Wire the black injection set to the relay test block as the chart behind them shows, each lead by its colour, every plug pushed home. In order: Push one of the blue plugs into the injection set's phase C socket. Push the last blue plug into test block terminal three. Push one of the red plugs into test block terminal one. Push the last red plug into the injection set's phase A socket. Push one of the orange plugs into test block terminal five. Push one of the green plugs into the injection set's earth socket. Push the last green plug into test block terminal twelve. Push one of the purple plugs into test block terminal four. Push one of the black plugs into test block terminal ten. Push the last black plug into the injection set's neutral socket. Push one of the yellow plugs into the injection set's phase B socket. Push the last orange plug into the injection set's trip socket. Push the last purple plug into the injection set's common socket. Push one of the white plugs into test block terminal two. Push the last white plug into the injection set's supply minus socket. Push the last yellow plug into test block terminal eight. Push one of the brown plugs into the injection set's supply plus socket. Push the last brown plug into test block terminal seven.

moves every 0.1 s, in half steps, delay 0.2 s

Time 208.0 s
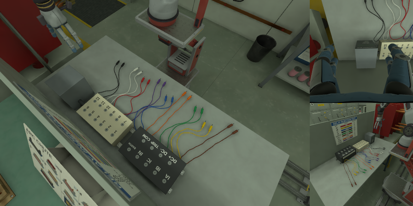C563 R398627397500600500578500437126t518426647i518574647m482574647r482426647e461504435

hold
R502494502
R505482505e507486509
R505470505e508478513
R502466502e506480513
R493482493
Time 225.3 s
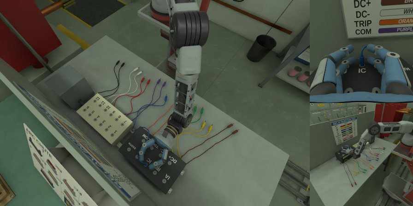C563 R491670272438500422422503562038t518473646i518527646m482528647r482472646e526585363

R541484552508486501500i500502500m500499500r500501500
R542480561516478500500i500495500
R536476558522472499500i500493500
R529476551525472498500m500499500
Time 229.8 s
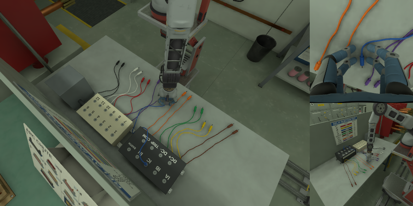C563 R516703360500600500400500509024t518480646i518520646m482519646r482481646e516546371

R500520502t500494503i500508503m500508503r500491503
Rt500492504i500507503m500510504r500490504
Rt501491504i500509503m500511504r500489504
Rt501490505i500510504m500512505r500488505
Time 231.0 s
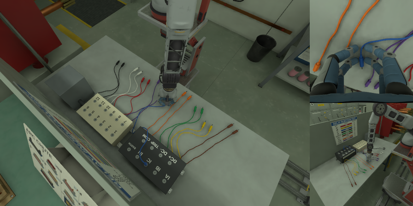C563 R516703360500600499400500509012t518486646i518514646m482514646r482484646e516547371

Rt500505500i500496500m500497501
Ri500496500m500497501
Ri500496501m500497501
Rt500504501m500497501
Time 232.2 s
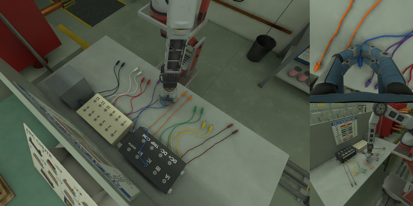C563 R516703360500600498400500509000t518493648i518508647m482510646r482482646e516546371

Rt501522487i500469481m500472484r500529486
Rt501533478i500456466m500459470r500542473
Rt500535476i500455462m500457466r500544469
Rt500533477
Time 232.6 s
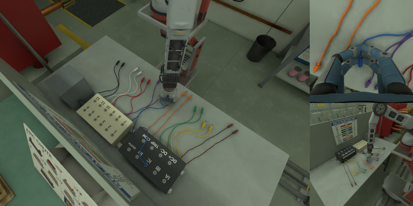C563 R516704360500600499400500509000t518496645i518504645m482508645r482486645e516547371

hold
Rt500532477
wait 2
R497510504
R495496503
R492474503502502500500
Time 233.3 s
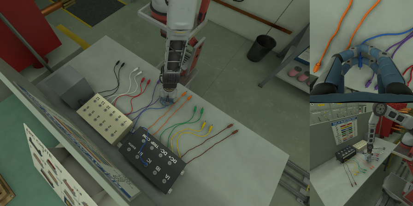C563 R516704360500600499400500509000t518496645i518504645m482507644r482486644e516547371

R486450498500504500500
R471424494496508499500
R453410493492512501500
R437410489482514501500
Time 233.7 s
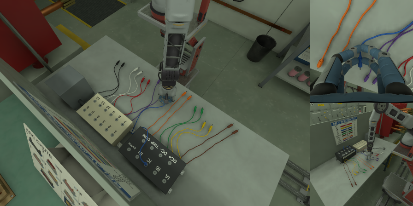C563 R513694359500600499401500512000t518496645i518504645m482507644r482486644e513538375

R429420486473516502500
R421430484469516504500
R420440482467516505500
R420450480464516509500
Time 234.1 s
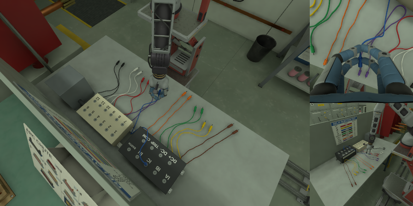C563 R499677356498598482403502522000t518496645i518504645m482507644r482486644e503522386

R422456479464514509500
R425464477464514511500
R425468473464514511500
R429474473464512513500
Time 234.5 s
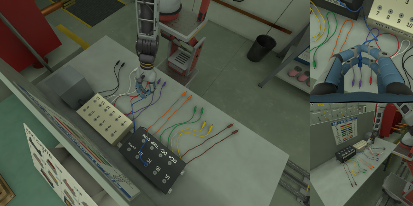C563 R482667351490590458405504532000t518496645i518504645m482507644r482486644e493517392

R429478473463510515500
R431484472465510515500
R432486470465510517500
R436490468467510519500
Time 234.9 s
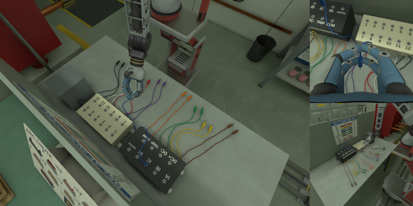C563 R469662345479577440407504537000t518496645i518504645m482507644r482486644e487519392

R440494469469510522500
R442498467468512524500
R444502468468514524500
R448504466470514524500
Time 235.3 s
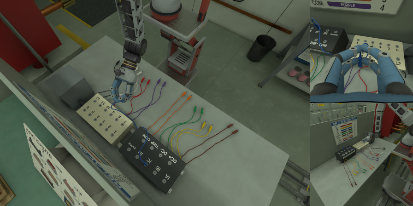C563 R454660337463555425410501544000t518496645i518504645m482507644r482486644e478530386

R449508464471512522500
R451514462471512522500
R451518462469514522500
R457526461469514522500
